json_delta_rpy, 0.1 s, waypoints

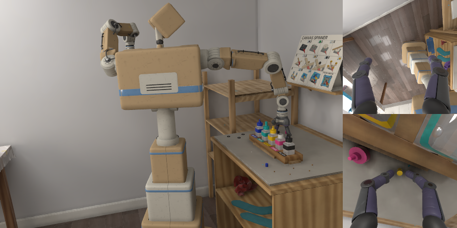R 162 -645 35, 0 0 -100, 77 64 0, 24, tips 0 -21 146, 0 20 147. L 455 279 450, 0 0 -100, 0 -100 0, 126, tips 0 75 146, 0 -74 147. Base. Camera -1634 -292 679, 96 15 -24, 14 -99 -8

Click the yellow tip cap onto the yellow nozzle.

{"right": {"position": {"x": -0.7, "y": -0.5, "z": -6.1}, "rotation": {"roll": -0.2, "pitch": 0.0, "yaw": -0.4}, "grip": 0.10, "thumb": {"thumb_x": 0.0, "thumb_y": 5.9, "thumb_z": 0.0}, "index": {"index_x": 0.0, "index_y": -5.9, "index_z": 0.0}}, "left": {"position": {"x": -0.4, "y": 0.2, "z": 0.3}, "rotation": {"roll": 0.0, "pitch": -0.1, "yaw": 0.0}}, "base": {"forward": -0.1, "left": 0.1, "turn_left": 0.0}}
